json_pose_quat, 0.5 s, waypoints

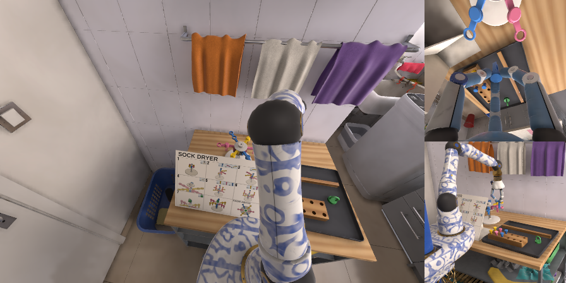R 513 -47 217, 0 -1 -100, 53 -85 1, 18, tips 0 -16 146, 16 9 146, -15 8 146. Base. Camera 18 164 797, 66 11 -74, 17 -99 0
{"arm": {"position": [0.513, -0.047, 0.217], "rotation": [0.003, 0.961, 0.276, -0.001], "gripper": 0.018, "thumb": [0.000, -0.016, 0.146], "index": [0.016, 0.009, 0.146], "middle": [-0.015, 0.008, 0.146]}, "base": [0.000, 0.000, 0.000]}

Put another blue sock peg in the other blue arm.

{"arm": {"position": [0.639, 0.112, 0.226], "rotation": [0.006, 0.960, 0.281, 0.003], "gripper": 0.004, "thumb": [0.000, -0.007, 0.142], "index": [0.003, 0.003, 0.139], "middle": [-0.002, 0.001, 0.139]}}
